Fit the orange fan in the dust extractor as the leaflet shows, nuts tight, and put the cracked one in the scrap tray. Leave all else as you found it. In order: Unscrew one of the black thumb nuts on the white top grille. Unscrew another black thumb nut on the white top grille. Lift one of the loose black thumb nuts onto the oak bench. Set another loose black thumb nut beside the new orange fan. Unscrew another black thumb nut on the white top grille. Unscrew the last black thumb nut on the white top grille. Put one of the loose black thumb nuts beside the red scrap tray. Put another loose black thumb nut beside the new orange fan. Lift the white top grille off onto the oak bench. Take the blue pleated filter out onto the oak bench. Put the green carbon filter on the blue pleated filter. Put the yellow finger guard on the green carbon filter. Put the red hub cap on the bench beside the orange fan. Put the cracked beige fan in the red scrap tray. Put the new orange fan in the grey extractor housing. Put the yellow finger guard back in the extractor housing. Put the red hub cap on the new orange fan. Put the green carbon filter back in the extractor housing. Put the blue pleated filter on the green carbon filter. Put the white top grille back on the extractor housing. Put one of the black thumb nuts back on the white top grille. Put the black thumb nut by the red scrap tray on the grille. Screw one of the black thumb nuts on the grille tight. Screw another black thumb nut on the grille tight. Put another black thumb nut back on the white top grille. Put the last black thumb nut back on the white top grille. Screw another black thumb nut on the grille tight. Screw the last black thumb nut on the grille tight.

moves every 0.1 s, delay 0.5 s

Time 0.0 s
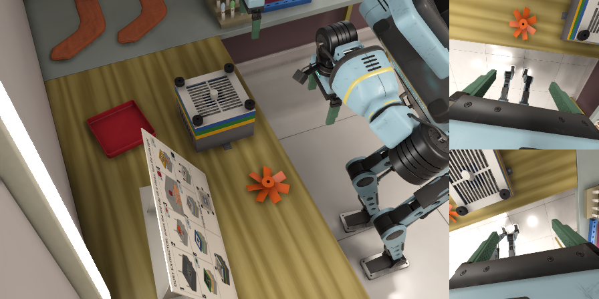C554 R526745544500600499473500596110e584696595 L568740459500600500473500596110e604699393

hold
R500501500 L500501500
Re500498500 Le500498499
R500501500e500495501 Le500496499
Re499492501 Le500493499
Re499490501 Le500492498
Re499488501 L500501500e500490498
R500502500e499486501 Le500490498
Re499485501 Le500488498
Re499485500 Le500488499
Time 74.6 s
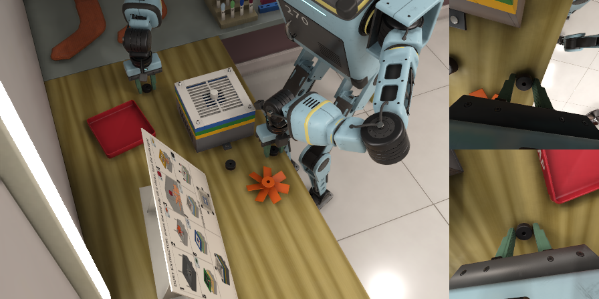C554 R443808537500600500407500462044e458730609 L546809471500600500593500538043e600728424

R500485500500515500500 L500482500500491499500
R500473500500526500500 L499469500500485500500
R501464500500536500500 L499460501500480500500
R502457500500544500500e499483506 L495453503500476500500
R504454501500548500500e499481506 L491452506500472500500
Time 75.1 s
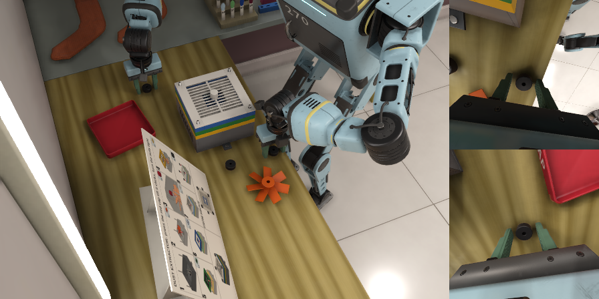C554 R443808537500600500406500466048e458730609 L546808471500600500592500540048e600727424

R507453502500550500500e499481505 L484454511500469500500
R510456503500549500500 L478458516501467499495e474478508
R512459504500546500500 L469465521501466499500e466479512
R513465504500540500500 L463474524500466499500
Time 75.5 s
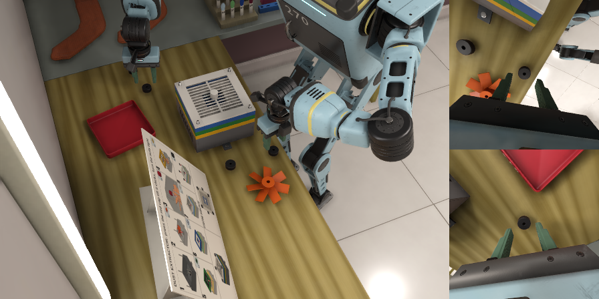C554 R443793537500600500401500515048e458725612 L545792471500600500577500563048e601720423

R511475504500530500500 L460484527500468500500
R508485503501520500500 L458491528500470500500
R505493501501510500500 L457497529500473500500
R502498500 L457501529500475500500e460497530
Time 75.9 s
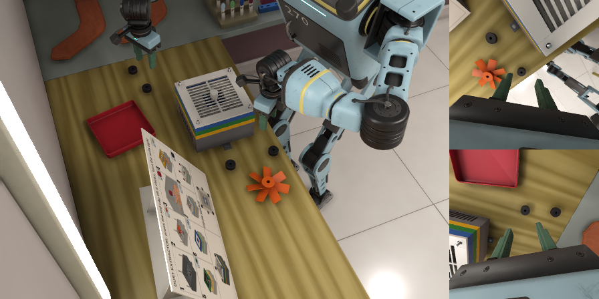C554 R447776538500600499429500570048e458719614 L537775476500600500545500589043e595713424

R500500500 L460503527500477500500
L464502524500480501500
L473502518500485501500
L482502511500490501500
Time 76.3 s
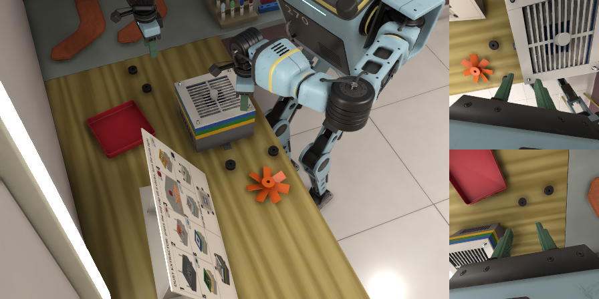C554 R451766540500600500462500592048e458715616 L520769488500600500500500600043e577709433

L492501505501495501500
hold
L500500500500500500500
hold
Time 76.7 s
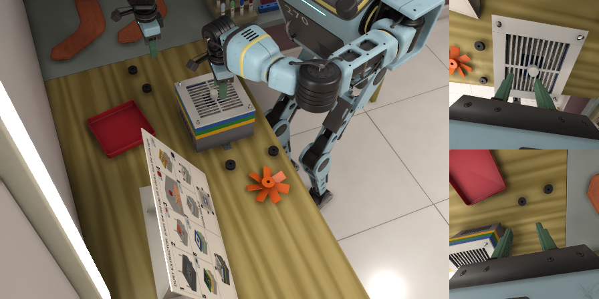C554 R451766540500600500462499593048e458715616 L503770499500600500468500595043e561709447

hold
hold
hold
L500507500
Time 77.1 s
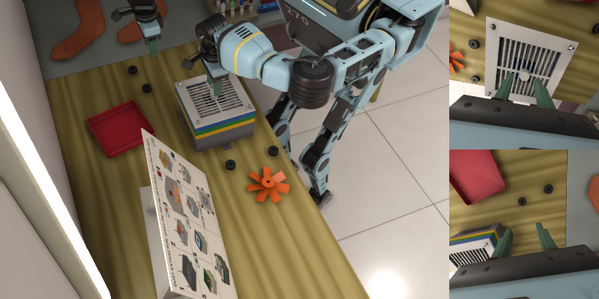C554 R451766539500600500462499593048e458715616 L500770501500600500462500592043e558709450

L500514500
L500518501
L500516501
L500511500
L500505500
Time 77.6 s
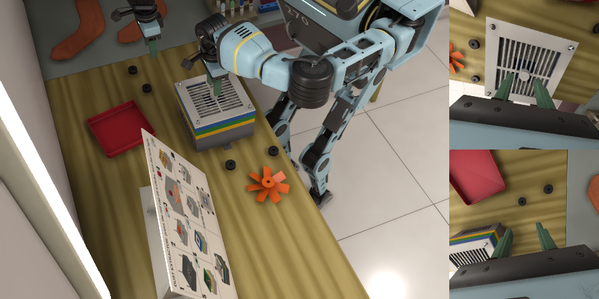C554 R451766539500600500462499593048e458715616 L500770501500600500462500593043e557710451

L500502500
hold
L500500500500500500460
L500500500500500500460
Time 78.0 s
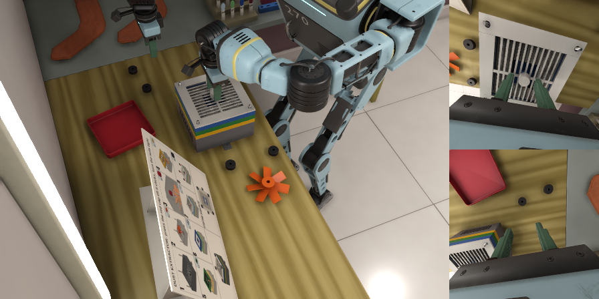C554 R451766539500600500462499593048e458715616 L500777501500600500462500593043e557714451

L500500500500500500464
hold
hold
hold
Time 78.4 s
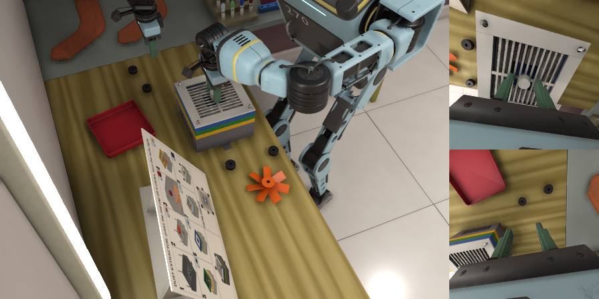C554 R451766539500600500462499593048e458715616 L500778501500600500462500593043e557714451

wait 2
L500491500
R501500499500500500481 L500481500e502486499
R507501495 L501472498
R515502490 L502469495
R525504482 L506475486
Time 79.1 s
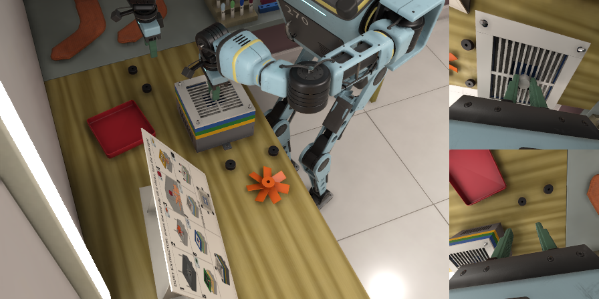C554 R451766539500600500462499593048e458715616 L500778501500600500462500593022e557714451

R533505475 L511483477
R538506471 L516496465
R541505470499500500500e498501467 L520505457e530501472
R542506470e500500464 L522511453e534504470
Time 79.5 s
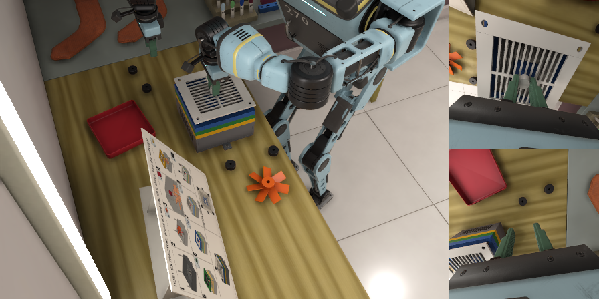C554 R452766539500600500462500593032e458715615 L500771501500600500462500593022e557709451

R542506470e502501461 L522511452e536505472
R541506470e504503459 L522511453e536507475
R540506470e506504458 L522511453e536506479
R539507472e508504459 L522513452e537507481
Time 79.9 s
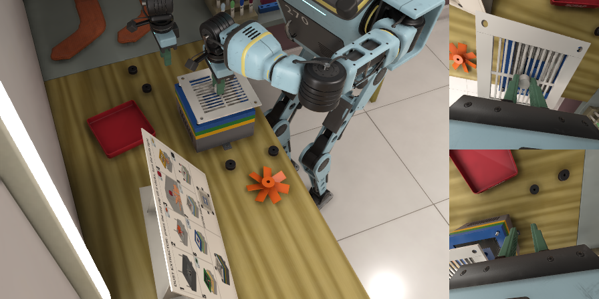C554 R465769529500600501462499593029e456717605 L504764492500600500462500593022e564706444

R536505474 L522511452e538505483
R527504480 L522511453
R518503487 L522511453
R509502495 L522512453
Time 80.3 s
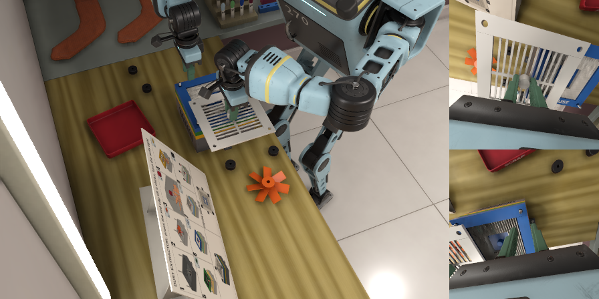C554 R485771514499600500462500593029e458718583 L515770469500600500462500593022e583709430

L522511452
L521511452e530504494
L521511453e526502496
L522511453e524503497
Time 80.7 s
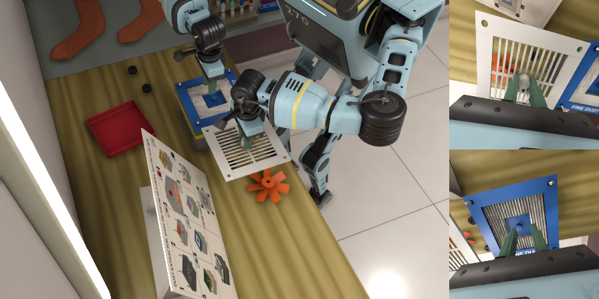C554 R499774504499600500462499593029e461719570 L525775449500600501462499593022e599712423

L522511452e521505498
L522512452499499500500e518506499
L521511452e515505500
L521514454e511506500
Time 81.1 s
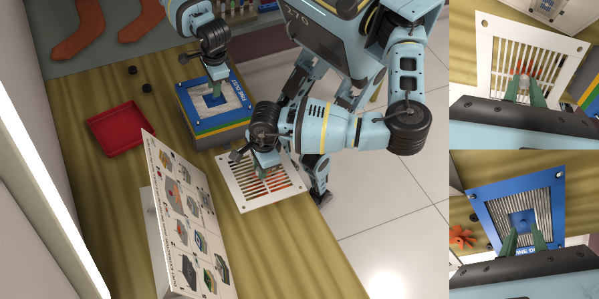C554 R500774503500600500462500593029e461719570 L533779431500600501462499593022e608715421

R500501500 L520518458e506508500
L516522466e502509500
L511526475
L507530485
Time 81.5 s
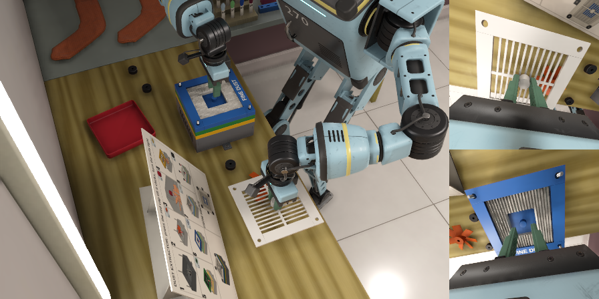C554 R500774503500600500462500593029e461719570 L543784410500600501462500592022e617717420

L503529492
R500500500 L501526497
L500521499
L500512500
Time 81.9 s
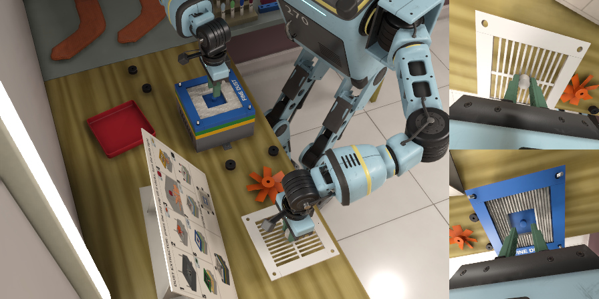C554 R500774503500600500462500593029e461719570 L551792392500600500462500592022e620720420

L501506500500500500521
L500502500
hold
hold
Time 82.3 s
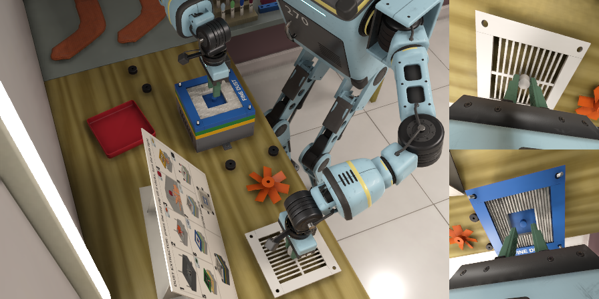C554 R500774503500600500462500593029e461719570 L553805388500600500462500592022e618726421

hold
hold
R500508499 L500491500
R500516499 L500481500
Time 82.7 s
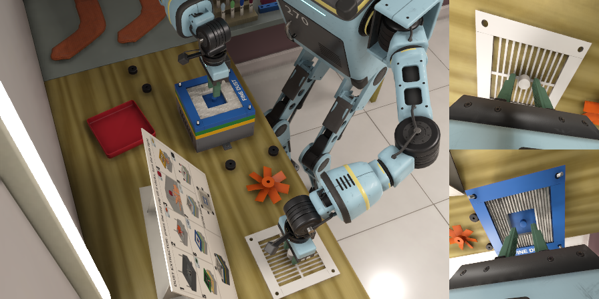C554 R500774503500600500462500593029e461719570 L553808387500600500462500592043e617728421

R500519499 L499468502e506483498
R500517500 L497459505
R500512500 L493456514
R500506500500500500471 L489460524
R500502500 L484468533
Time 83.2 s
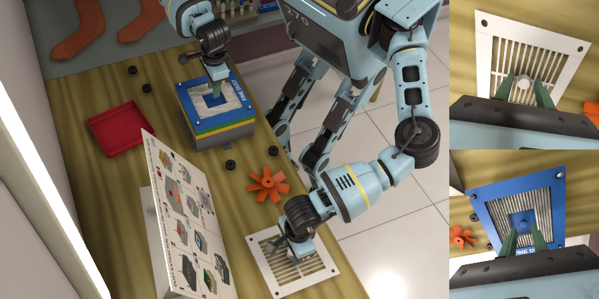C554 R500776503500600500462500593029e462721569 L553806388500600500462500592043e618726421

L480475539e493488500
L478481543e487490500
L478484544e487490501
L478485545
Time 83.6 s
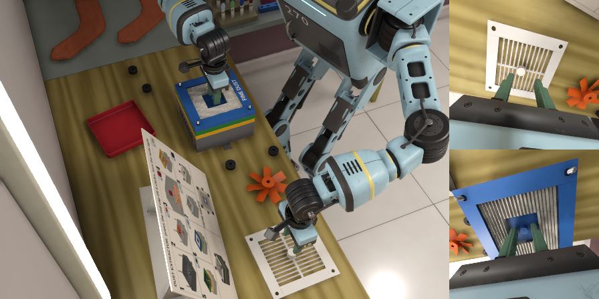C554 R500782503500600500462500593029e462724569 L551789392500600500462500592043e621718420

L477483544
L477485544
L478485543
L479485541e475490505
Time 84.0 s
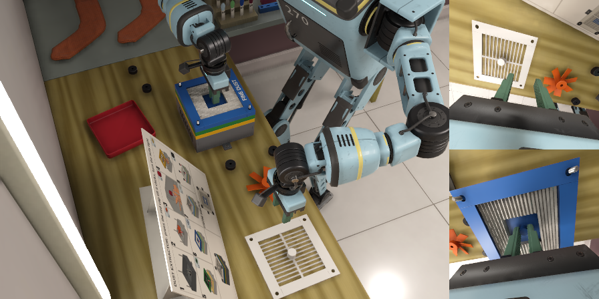C554 R500782503500600500462500593015e462724569 L544779406500600499461500592043e618715420

L481487538
L485489529
L491494520
L495497509
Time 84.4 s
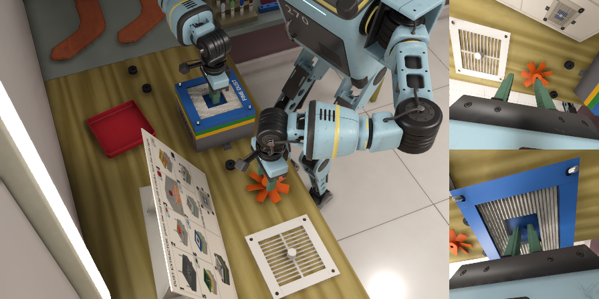C554 R500782503500600500462500593015e462723569 L533772428500600500461500592043e608711421

hold
hold
L500500500
R500499500
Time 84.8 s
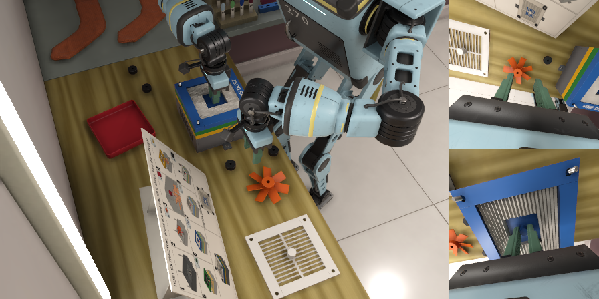C554 R500782503500600500462500593015e462723569 L526767442500600500461501592043e599708423

R500491500
R500481499
R500472499
R500467500
R498465503
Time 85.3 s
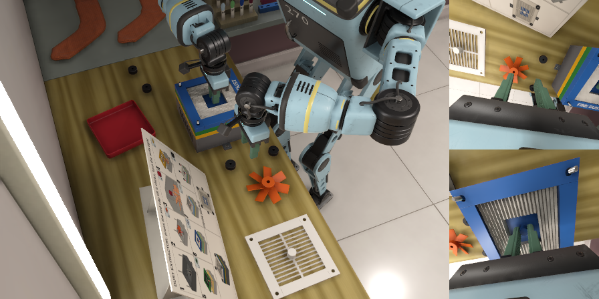C554 R500782503500600500462500593015e462723569 L525767443500600500461500592043e599708424

R496467508e496480509
R492473517
R487480527
R482492538
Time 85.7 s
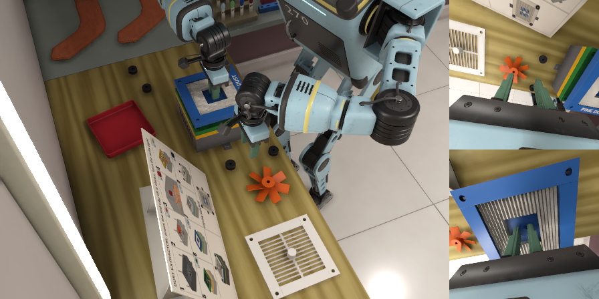C554 R500774503500600500462500593015e462718569 L525766443500600500461500592043e599708424

R479503545
R477509549 L500500500
R477511549e497505557
R478515547e501506557
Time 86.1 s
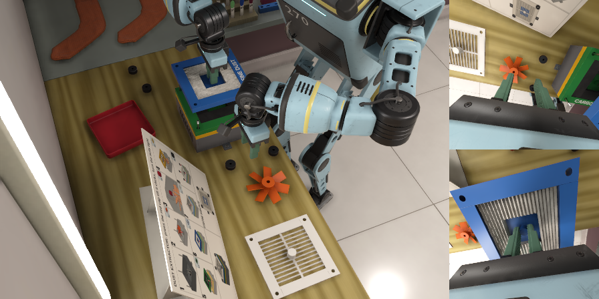C554 R497761508499600500462500593015e459712577 L525767443500600500461500592043e599709423

R479519546e505508557
R481525542e508511553
R483529537e510511547
R487530528
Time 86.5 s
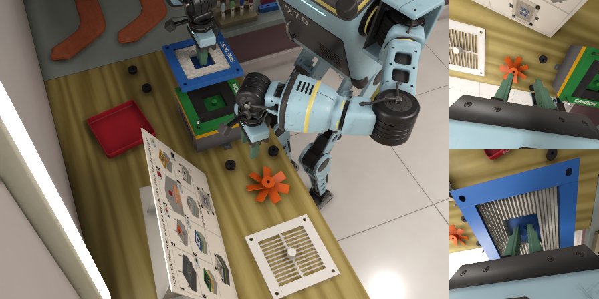C554 R490762525500600500462500593015e456714594 L525766443500600500461500592043e599709423

R491530521
R493530515
R494531512
R496531509
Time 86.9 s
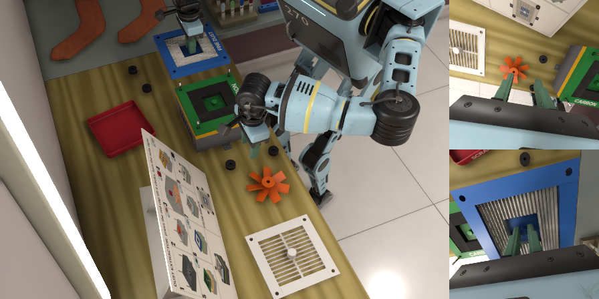C554 R481770544500600500462500593015e458717618 L525767443500600500461500592043e599709423

R497532507500500499500
R498533504
R499533503e501509498
R500527501e500507496
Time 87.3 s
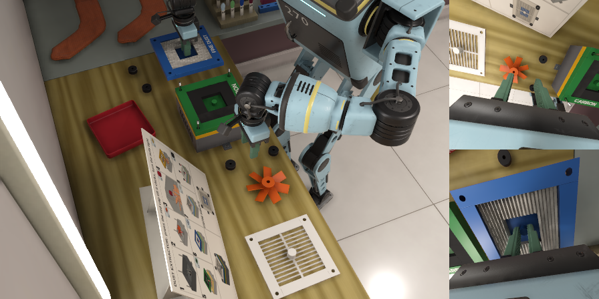C554 R476785555499600500462500593015e463723631 L525766443500600500461500592043e599709423

R501521500e499505496
R501513500
R500505500500500500514
hold
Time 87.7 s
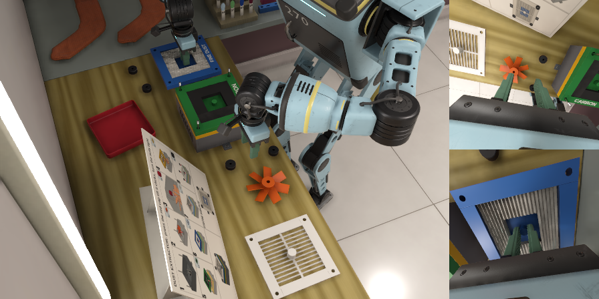C554 R475798558500600500462500593015e464727632 L525766443500600500461500592043e599709423

hold
hold
hold
hold
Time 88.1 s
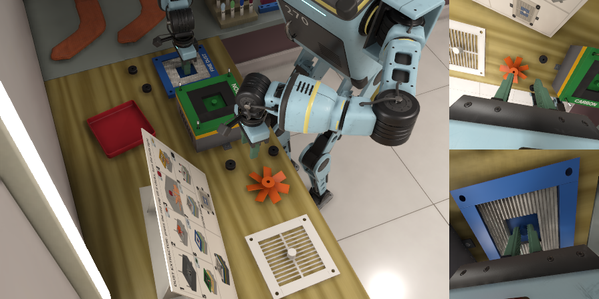C554 R474808558500600500462500593016e463730630 L525767443500600500461500592043e599709423

R500492500
R500482500
R501470497
R503461493
R507460484
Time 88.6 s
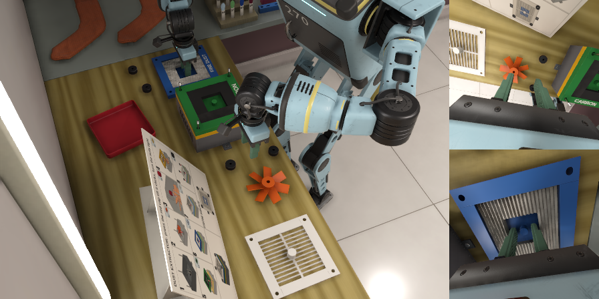C554 R475808558500600500462500593029e463730630 L525766443500600500461500592043e599709424

R512464473
R516474464
R519482458500501501500e487495450
R521488455
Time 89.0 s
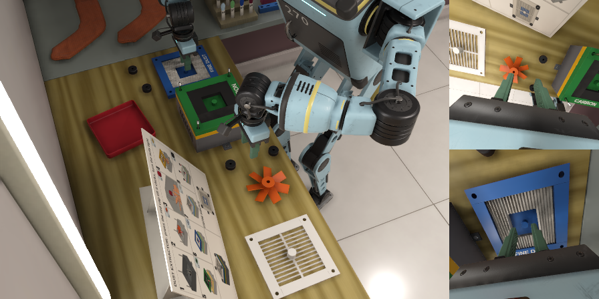C554 R475796557500600500462500593029e463726631 L525766443500600500461500592043e599709424

R522489454500500500500
R521490454
R521490454
R521491455e505496448
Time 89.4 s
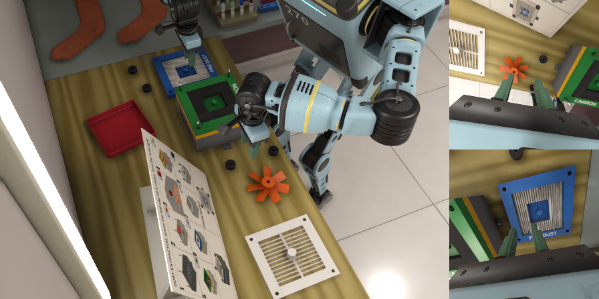C554 R482784542500600500463500593029e458724615 L525766443500600500461500592043e599709424

R521491456
R518494461
R515499468
R510511479
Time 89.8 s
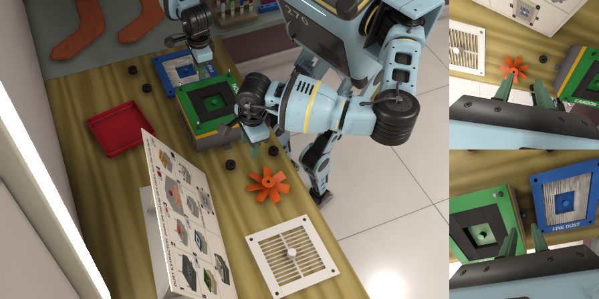C554 R490780525500600501463499593029e456724597 L525766443500600500461500592043e599709424

R505521489
R502523496
R500518499
R500512501
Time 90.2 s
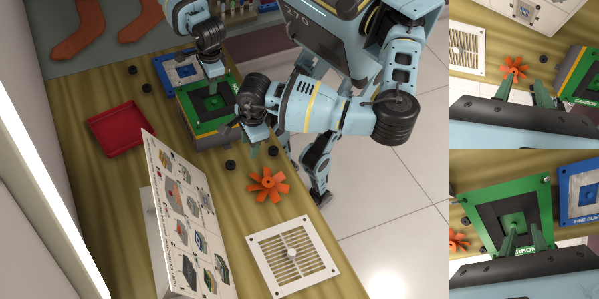C554 R498777506500600501463499593029e461723572 L525766443500600500461500592043e599709423

R500506500
hold
R500500500
R500500500500500500471
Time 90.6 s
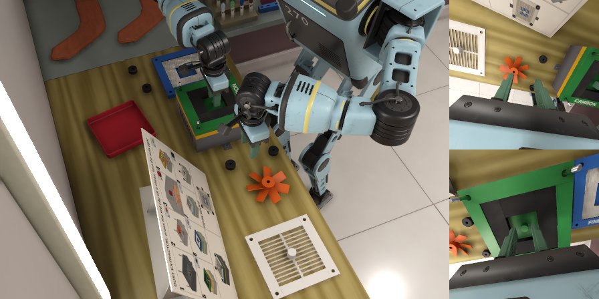C554 R500785503500600501463500593029e462728569 L525766443500600500462500592043e599709423

hold
hold
hold
hold
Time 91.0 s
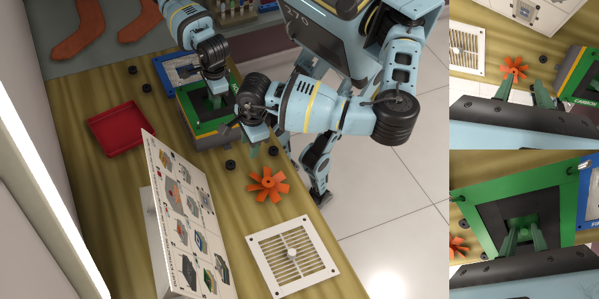C554 R500787503500600500463500593029e462729570 L525766443500600500461500592043e599709423

hold
R500491500e499491500
R500480500
R499471500
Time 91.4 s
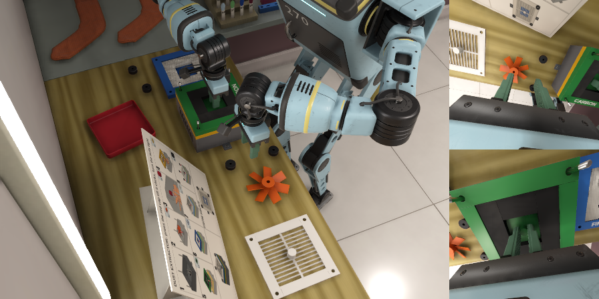C554 R500787503500600500463500593015e462729570 L525766443500600500461500592043e599709423

R500467501
R499464501
R498465503
R495470510
R490476520
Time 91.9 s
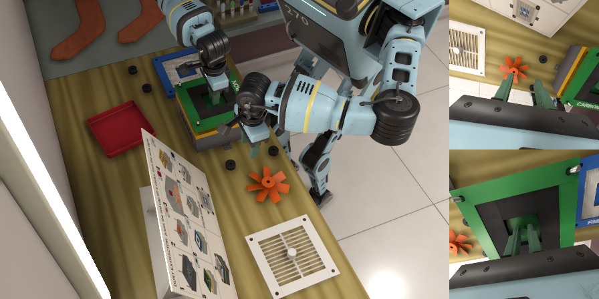C554 R500780503500600500463500593015e462724570 L525766443500600500461500592043e599708424

R484486533e489491536
R480496544e488496549
R477501549e491501554
R477503550e494503559
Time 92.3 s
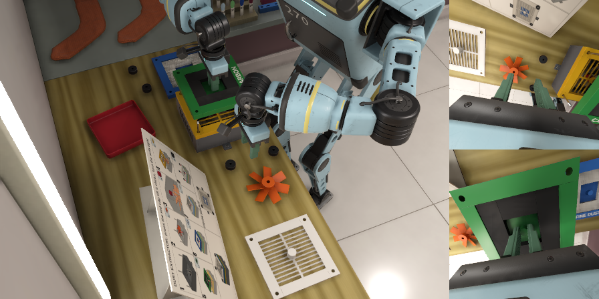C554 R499766505500600500462500593015e461717571 L525766443500600500461500592043e599708424

R477506549e499504558
R477509549e504504558
R479515546
R481522542
